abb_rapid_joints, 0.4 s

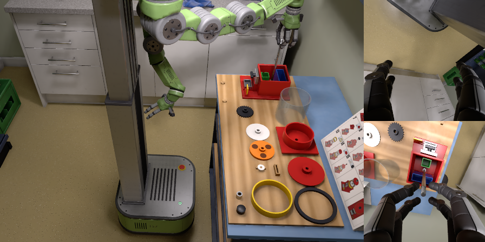R joints -36 70 2 33 48 -132 -21, 593 177 1121, 0 0 -100, -27 96 0, 17, tips 19 -17 147, 18 17 147, -18 16 147, -18 -16 147. L joints -2 -34 26 35 146 65 -152, -2 258 590, -44 24 -87, -80 -55 25, 126, tips 18 74 147, 18 -74 147, -18 -74 147, -18 74 147. Torso joints 822. Base. Camera 177 -1184 1939, -2 71 -70, 100 4 1
T_ROB_R: MoveAbsJ [-36.2,69.7,2.1,32.8,48.2,-132.2,-20.8], vmax, fine, tool0;
T_ROB_R: g_MoveTo 17.4;
T_ROB_R: Set_thumb [18.9,-16.8,146.8];
T_ROB_R: Set_index [18.4,16.7,146.7];
T_ROB_R: Set_middle [-18.4,16.1,146.5];
T_ROB_R: Set_ring [-18.4,-16.0,146.6];
T_ROB_L: MoveAbsJ [-1.9,-33.8,26.2,34.7,146.4,64.7,-152.2], vmax, fine, tool0;
T_ROB_L: g_MoveTo 126.1;
T_ROB_L: Set_thumb [18.4,74.0,146.6];
T_ROB_L: Set_index [18.4,-74.1,146.5];
T_ROB_L: Set_middle [-18.4,-74.1,146.5];
T_ROB_L: Set_ring [-18.4,74.1,146.5];
Set_torso [821.9];
Set_base [0.0,0.0,0.0];

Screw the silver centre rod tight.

T_ROB_R: MoveAbsJ [-37.7,69.7,-0.4,36.8,49.8,-134.6,-71.7], vmax, fine, tool0;
T_ROB_R: g_MoveTo 7.1;
T_ROB_R: Set_thumb [18.9,-11.8,146.8];
T_ROB_R: Set_index [18.4,11.7,146.7];
T_ROB_R: Set_middle [-18.4,11.1,146.5];
T_ROB_R: Set_ring [-18.4,-11.0,146.6];
T_ROB_L: MoveAbsJ [-2.0,-33.8,26.2,34.7,146.5,64.7,-152.1], vmax, fine, tool0;
